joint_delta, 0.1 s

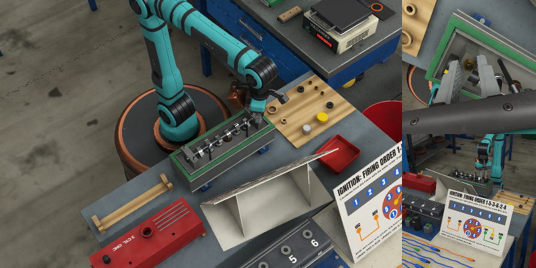R joints -6 -10 105 0 86 147, 548 55 163, 0 0 -100, 63 -78 0, 23. Camera 1324 -681 1553, -49 31 -81, 61 79 -7

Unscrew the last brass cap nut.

R500500500501500527500
